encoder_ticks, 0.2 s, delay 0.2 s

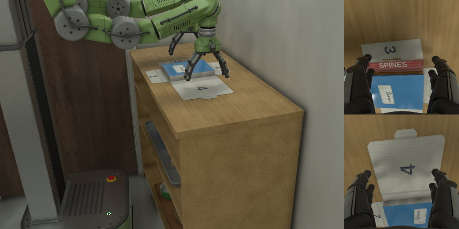R joints -12 17 43 47 126 140 -47, 577 -92 51, -3 -1 -100, -100 -8 3, 126, tips 19 -74 146, 18 74 147, -18 74 147, -18 -74 147. L joints 1 4 67 33 124 139 -54, 546 216 55, -9 4 -99, 100 2 -9, 126, tips 18 74 147, 18 -74 147, -18 -74 147, -18 74 147. Torso joints 655. Base. Camera 340 -1414 545, 7 90 -44, 99 -10 -5
1910,2236,2542,2587,3477,3645,1513,126,19,-74,146,18,74,147,-18,74,147,-18,-74,147,2058,2090,2808,2422,3459,3630,1436,126,18,74,147,18,-74,147,-18,-74,147,-18,74,147,655,0,0,2048

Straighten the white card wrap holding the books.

1887,2275,2507,2573,3504,3613,1516,126,18,-75,147,18,74,147,-18,74,147,-18,-74,147,2058,2089,2809,2422,3459,3631,1436,126,18,73,147,18,-74,147,-18,-74,147,-18,74,147,656,0,0,2048
